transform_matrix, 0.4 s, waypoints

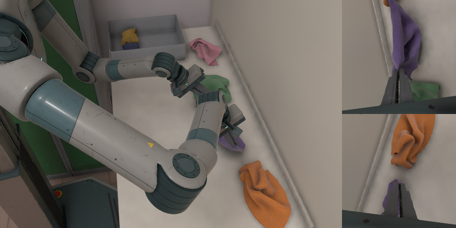R 662 -254 136, 42 5 -91, -90 -13 -42, 5. L 672 -35 139, 69 -15 -71, -69 15 -71, 4. Base. Camera 258 -855 1029, 20 65 -73, 95 -30 -1
right matrix: 0.136 -0.899 0.417 0.662 -0.991 -0.126 0.052 -0.254 0.005 -0.420 -0.908 0.136; gripper: 0.005
left matrix: -0.209 -0.689 0.694 0.672 -0.978 0.149 -0.146 -0.035 -0.003 -0.709 -0.705 0.139; gripper: 0.004
base: 0.000 0.000 0.000

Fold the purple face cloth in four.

right matrix: 0.136 -0.899 0.417 0.662 -0.991 -0.125 0.053 -0.254 0.005 -0.420 -0.907 0.136; gripper: 0.007
left matrix: -0.209 -0.691 0.692 0.672 -0.978 0.149 -0.147 -0.035 -0.002 -0.707 -0.707 0.139; gripper: 0.001
